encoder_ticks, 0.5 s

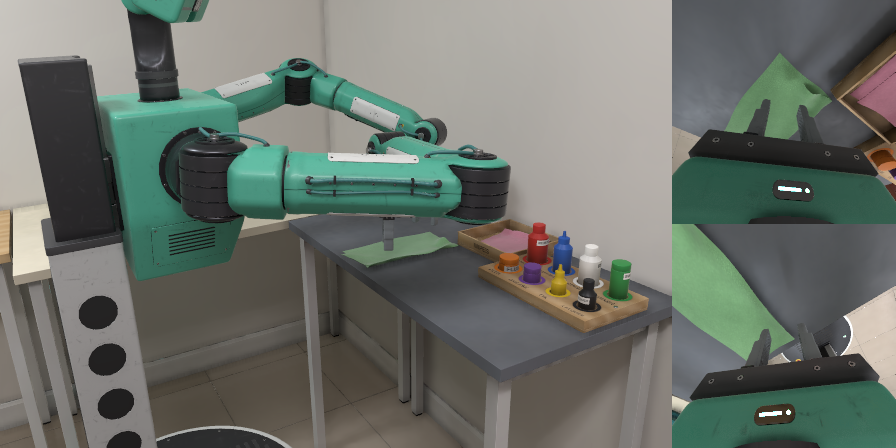R joints 86 31 -91 113 -93 88 109, 492 -76 63, -2 1 -100, -46 -89 0, 40. L joints 102 10 -116 74 -67 71 84, 652 7 60, -7 -3 -100, 46 -89 0, 40. Torso joints 532. Base. Camera -162 -1141 546, 42 85 -33, 89 -46 -5
3022,2406,1012,3337,984,3047,3292,40,3210,2164,724,2893,1291,2858,3000,40,532,0,0,2048

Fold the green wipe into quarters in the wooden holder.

3011,2397,1031,3247,987,3035,3635,40,3266,2293,667,3080,1334,2730,3423,40,533,0,0,2048
